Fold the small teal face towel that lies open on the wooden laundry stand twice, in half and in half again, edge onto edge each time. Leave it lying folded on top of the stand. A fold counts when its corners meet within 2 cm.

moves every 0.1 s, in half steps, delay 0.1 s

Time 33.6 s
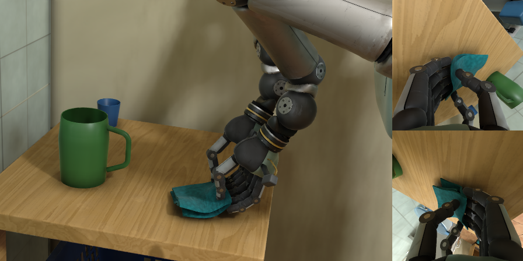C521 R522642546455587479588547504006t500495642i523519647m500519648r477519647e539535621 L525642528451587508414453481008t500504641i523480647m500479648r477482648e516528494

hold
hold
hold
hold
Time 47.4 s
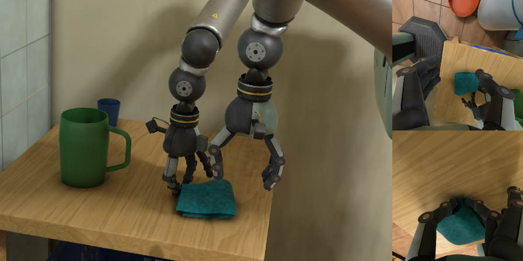C521 R501649547500600500552500585015t500490645i523594636m500523647r477594635e533532598 L529616500501600501400501502070t500545645i523458647m500457647r477457647e529512433

R498500505500528500500
R496498506500534500500
R496498506500536500500
R496500506500536500500
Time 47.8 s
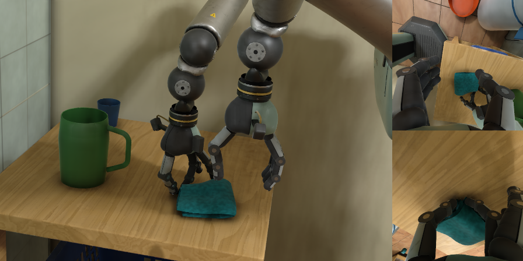C521 R500649547500600500570500571015t500490645i523594636m500522647r477594635e533534599 L529616500501600501400501502070t500545645i523458647m500457647r477457647e529512433

R498500507500532500500
R500498504498524501500
R501498502498514501500
R503500501
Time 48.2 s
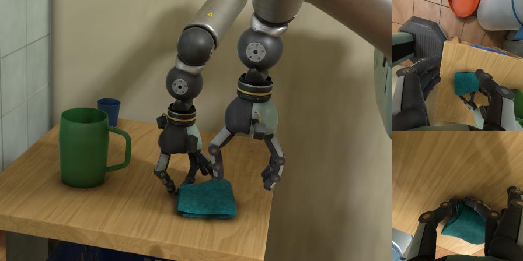C521 R499649548500600500583500555015t500490645i523594636m500522647r477594635e533536601 L529616500501600501400501502070t500545645i523458647m500457647r477457647e529512433

hold
hold
R503492501500496500500m500501500
R501486502500492500500
R501476502500486500500
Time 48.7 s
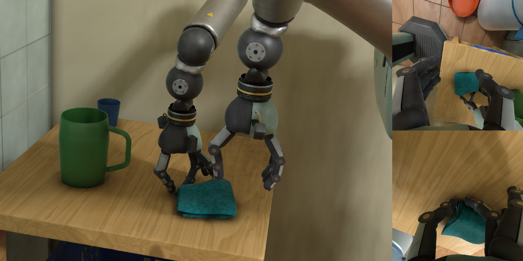C521 R500649548500600500583500555015t500490645i523594636m500522647r477594635e533536602 L529616500501600501400501502070t500545645i523458647m500457647r477457647e529512433

R501466504500482500500
R500458506500476500500
R498456507500474500500
R496456508500474500500
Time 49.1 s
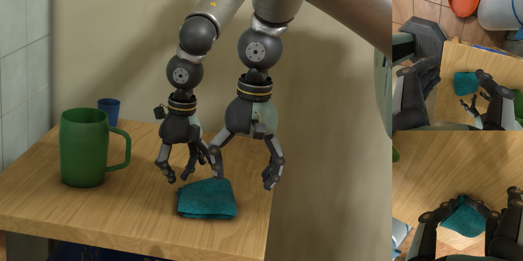C521 R499642549500600500575500566015t500490645i523594636m500523647r477594635e534531602 L529616500501600501400501502070t500545645i523458647m500457647r477457647e529512433

R496460508500476500500
R498468507500480500500
R500478506500486500500
R501488504
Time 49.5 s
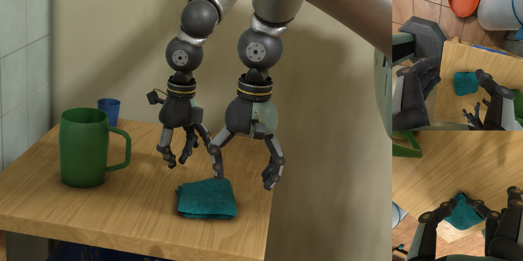C521 R498634550500600500563500578015t500490645i523594636m500523647r477594635e536524603 L529616500501600501400501502070t500545645i523458647m500457647r477457647e529512433

hold
hold
hold
R500504494503500508500
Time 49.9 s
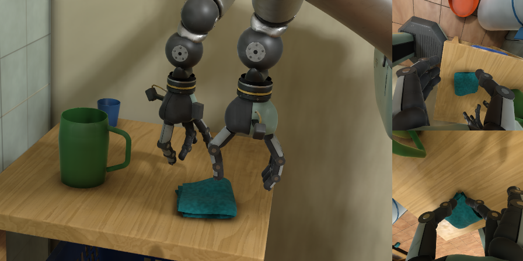C521 R498633551500600500560500580015t500490645i523594636m500523647r477594635e537523603 L529616500501600501400501502070t500545645i523458647m500457647r477457647e529512433

R500510487507500514500
R502522476511500519500
R500534472515500522500
R500540472513500523500
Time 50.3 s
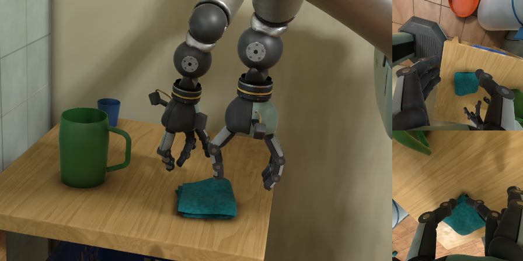C521 R497636547490599506560501580015t500490645i523594636m500523647r477594635e536524599 L529616500501600501400500502070t500545645i523458647m500457647r477457647e529512433

R501542478510500520500
R500538489507500512500
R500532496505500507500
R502526499501500504500
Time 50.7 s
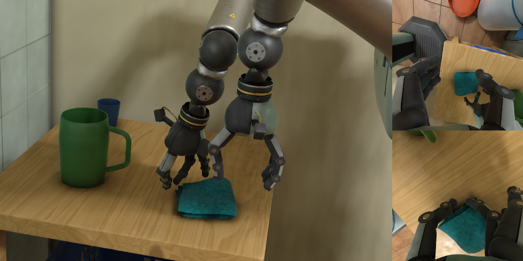C521 R497645543478597513560503580015t500490645i523594636m500523647r477594635e533529589 L529616500501600501400500502070t500545645i523458647m500457647r477457647e529512433

R503518501
R503510501
R503504501
R503500503
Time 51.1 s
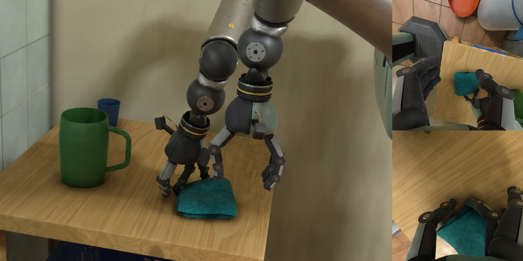C521 R497649543477596514560503580015t500490645i523594636m500523646r477594635e533532587 L529616500501600501400500502070t500545645i523458647m500457647r477457647e529512433

R505500507
R505500507
R507500508
R507500508
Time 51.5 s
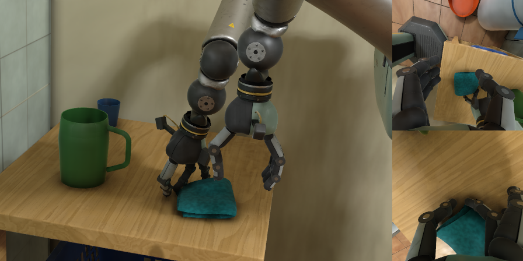C521 R497649544477596513560503580014t500490645i523594636m500521646r477594635e533532588 L529616500501600501400501502070t500545645i523458647m500457647r477457647e529512433

R505500507
R502498506
R501494504
R501482504496500500500e503486509
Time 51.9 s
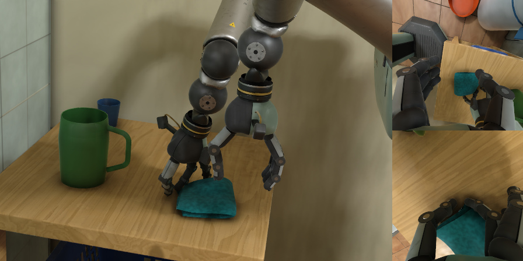C521 R498649545477596513560503580014t500490645i523594636m500521646r477594635e533532589 L529616500501600501400501502070t500545645i523458647m500457647r477457647e529512433

R504472505490500497500
R508466510485500493500
R513466512477498489500
R514472514476498488500
